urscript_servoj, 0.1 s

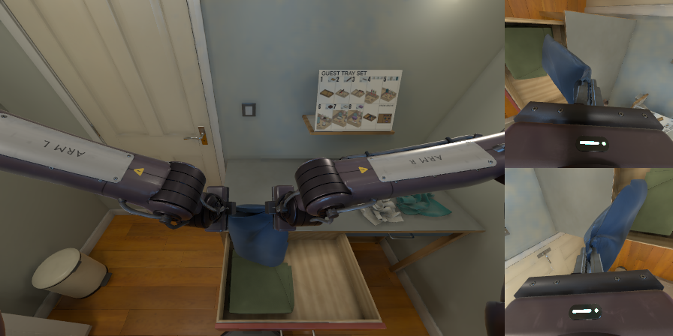R joints 111 36 -109 134 -66 -27 91, 441 -63 1192, 55 18 -81, -83 0 -56, 6. L joints 128 30 -127 136 -52 -23 95, 439 75 1191, 56 -17 -81, 83 0 56, 4. Torso joints 928. Base. Head 0 43. Camera 139 0 1645, 73 0 -68, 0 -100 0
servoj([1.9339, 0.6306, -1.9052, 2.3312, -1.1497, -0.4766, 1.5855]) # right
rq_move(241) # right
servoj([2.2363, 0.5240, -2.2111, 2.3702, -0.9015, -0.4014, 1.6654]) # left
rq_move(245) # left
set_torso([0.928])
set_base([0.000, 0.000, 0.0000])
set_head([0.0012, 0.7500])

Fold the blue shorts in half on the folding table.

servoj([1.8966, 0.6321, -1.9301, 2.3007, -1.1067, -0.5014, 1.5305]) # right
rq_move(239) # right
servoj([2.1551, 0.5548, -2.1988, 2.3379, -0.8981, -0.4328, 1.6060]) # left
rq_move(242) # left
set_torso([0.929])
set_base([0.000, 0.000, 0.0001])
